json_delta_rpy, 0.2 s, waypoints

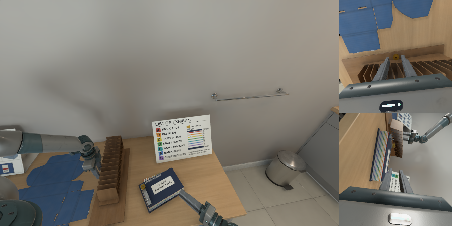R 454 85 102, 34 94 -5, 2 5 100, 24. L 407 594 69, 0 0 -100, 86 51 0, 42. Base. Camera 136 34 852, 75 29 -59, 36 -93 0

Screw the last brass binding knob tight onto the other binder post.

{"right": {"position": {"x": 0.2, "y": 0.1, "z": -0.1}}, "left": {"position": {"x": 2.0, "y": -1.9, "z": -11.3}}, "base": {"forward": 0.1, "left": 0.0, "turn_left": 0.0}}
